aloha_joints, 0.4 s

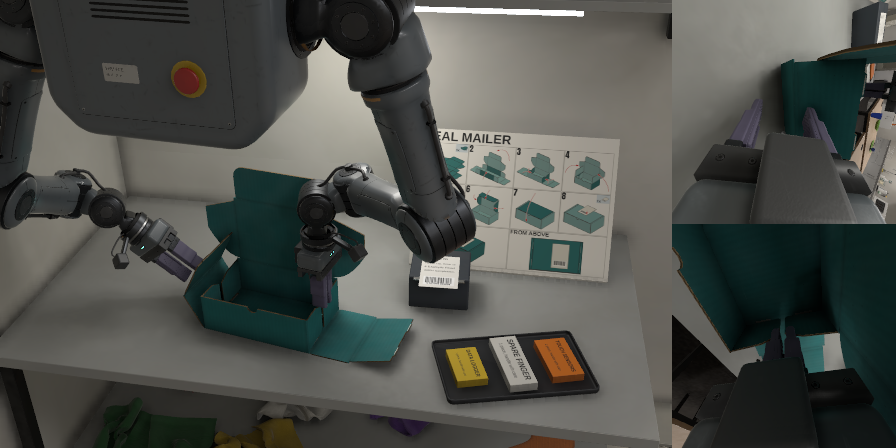R joints 6 18 -46 90 -62 -71 23, 279 -77 77, 0 0 -100, 99 -11 0, 8. L joints -14 19 7 78 -71 -18 41, 305 216 77, 20 -69 -70, -30 -72 63, 59. Torso joints 668. Base. Camera -949 -537 994, 82 28 -50, 31 -95 -3
[-0.240, 0.331, 0.131, 1.360, -1.233, -0.321, 0.714, 0.63, 0.099, 0.318, -0.799, 1.567, -1.076, -1.237, 0.399, 0.09, 0.668, 0.000, 0.000, 0.000]

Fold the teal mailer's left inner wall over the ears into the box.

[-0.309, 0.261, 0.095, 1.521, -1.170, -0.427, 0.781, 0.63, 0.105, 0.324, -0.817, 1.554, -1.049, -1.224, 0.388, 0.11, 0.667, 0.000, 0.000, 0.000]
